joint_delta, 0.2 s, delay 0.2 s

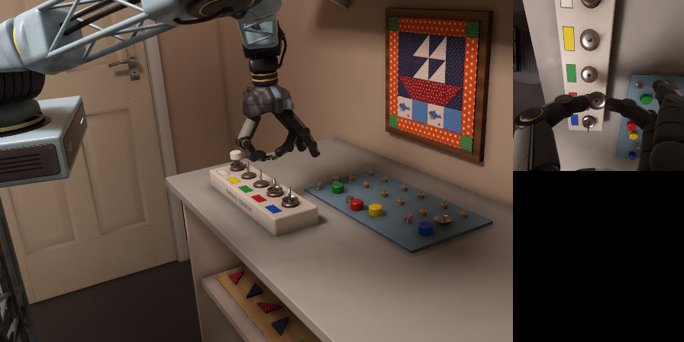R joints 40 73 77 121 -82 70 63, 591 138 120, 1 0 -100, 97 26 1, 25, tips 0 -28 158, 30 100 174, 0 21 160, -30 102 173. Torso joints 568. Base. Camera 351 -1066 541, 15 93 -35, 98 -19 -8

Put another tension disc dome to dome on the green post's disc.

R481510486524480489525485t500503499i500500500m500496498r500500500 T501 B500500500
